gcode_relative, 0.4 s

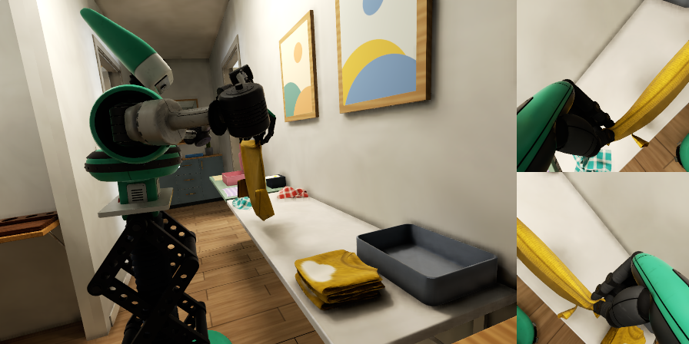R 387 -61 374, -24 -7 -97, 94 25 -25, 0, tips 13 40 124, 22 50 126, 3 52 125, -12 47 122, -28 49 109. L 383 159 374, -24 6 -97, -94 23 24, 0, tips 15 -37 125, 22 -50 126, 2 -47 124, -12 -47 122, -28 -49 109. Base. Camera 140 -914 408, 26 95 -16, 96 -28 -9

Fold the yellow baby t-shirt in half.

T1 G91 G1 X1.5 Y0.3 Z-7.2
T2 G91 G1 X1.8 Y-0.2 Z-7.7
